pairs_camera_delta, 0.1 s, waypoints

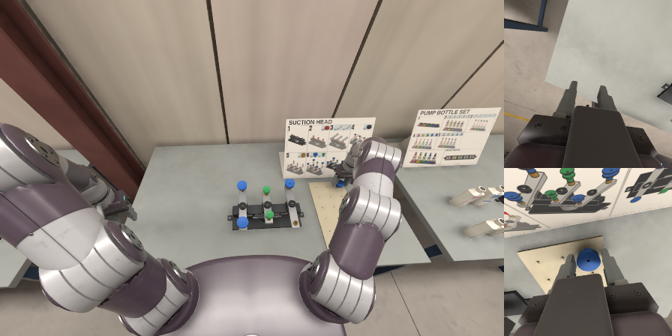R 430 74 899, 0 63 77, 100 -3 2, 50. L -430 171 625, 0 63 78, 94 -27 21, 40. Base. Camera 784, 0 -63 -78

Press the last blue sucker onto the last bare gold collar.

R: position x=+0 y=+4 z=+5 rotation rx=+0.1 ry=+0.0 rz=+0.0 | L: position x=-1 y=+0 z=+0 rotation rx=-0.3 ry=+0.3 rz=+0.2 | base forward=-1 left=+0 turn_left=+0.0
